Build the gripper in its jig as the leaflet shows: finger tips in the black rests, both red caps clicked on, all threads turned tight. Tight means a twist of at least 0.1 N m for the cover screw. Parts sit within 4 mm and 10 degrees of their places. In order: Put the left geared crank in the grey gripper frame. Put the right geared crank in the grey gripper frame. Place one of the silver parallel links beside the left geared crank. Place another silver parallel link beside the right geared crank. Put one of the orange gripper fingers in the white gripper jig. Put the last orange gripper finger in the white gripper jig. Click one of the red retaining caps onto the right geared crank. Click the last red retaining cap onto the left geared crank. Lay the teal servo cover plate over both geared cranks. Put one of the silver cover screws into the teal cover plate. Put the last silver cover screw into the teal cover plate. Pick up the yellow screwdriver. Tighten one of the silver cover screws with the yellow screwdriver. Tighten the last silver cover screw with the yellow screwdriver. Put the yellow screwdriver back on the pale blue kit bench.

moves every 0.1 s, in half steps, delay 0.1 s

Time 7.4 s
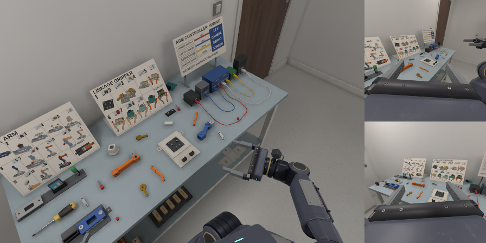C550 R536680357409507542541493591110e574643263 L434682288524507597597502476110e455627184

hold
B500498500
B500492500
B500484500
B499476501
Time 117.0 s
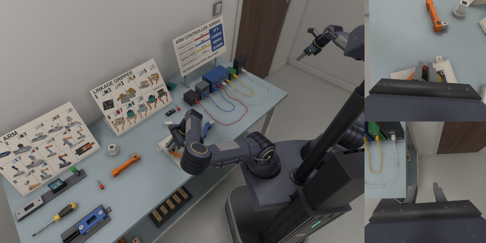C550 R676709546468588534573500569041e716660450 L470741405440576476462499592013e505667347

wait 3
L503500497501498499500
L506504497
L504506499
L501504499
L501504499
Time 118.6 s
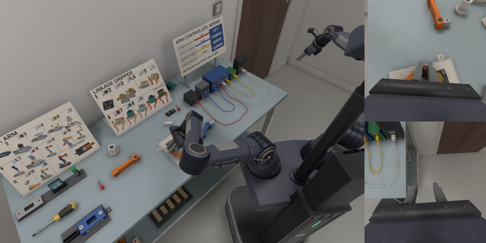C550 R676709546468588534573500569041e716660450 L471744405440576476461499592013e503669347

L501514499
hold
hold
L500506497
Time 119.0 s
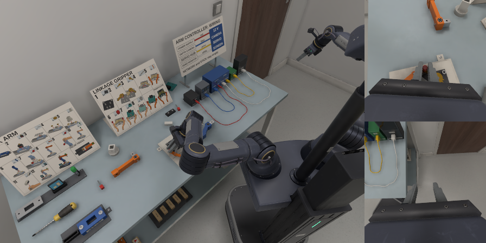C550 R676709546467588534573500569041e716660450 L471744405439576475461499592013e503669348

L500500497
L500496497e502502493
L501492499
hold
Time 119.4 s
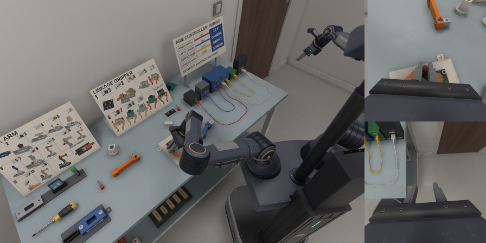C550 R676709546468588534573500569041e716660450 L471744405441577476461499592013e504669347

hold
hold
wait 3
L500502497
L500504497
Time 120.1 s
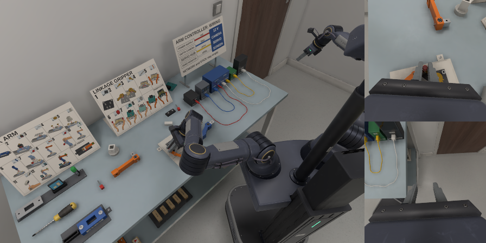C550 R676709546468588534573500569041e716660450 L471743405441577476461499592013e504669347

hold
L501500499
hold
hold
L501498499500500500515
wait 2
